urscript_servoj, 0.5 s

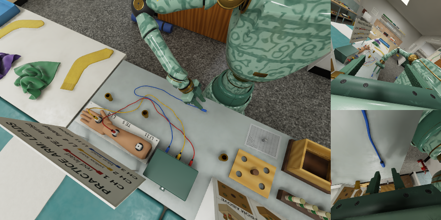R joints 36 80 -73 124 104 -33 -49, 313 -232 53, 14 66 -74, -98 20 0, 32. L joints 66 40 -37 88 -67 88 -61, 496 118 417, -17 -98 -7, -89 12 44, 110. Torso joints 327. Base. Camera 656 -313 737, -36 -12 -93, -24 97 -3
servoj([0.6331, 1.4004, -1.2669, 2.1619, 1.8140, -0.5688, -0.8632]) # right
rq_move(181) # right
servoj([1.1433, 0.7055, -0.6542, 1.5376, -1.1655, 1.5439, -1.0587]) # left
rq_move(0) # left
set_torso([0.327])
set_base([0.000, 0.000, 0.0000])

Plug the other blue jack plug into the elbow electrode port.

servoj([0.6371, 1.3651, -1.2694, 2.1394, 1.7789, -0.5751, -0.8279]) # right
servoj([1.1435, 0.7049, -0.6545, 1.5358, -1.1656, 1.5448, -1.0601]) # left
set_base([0.000, 0.000, -0.0001])
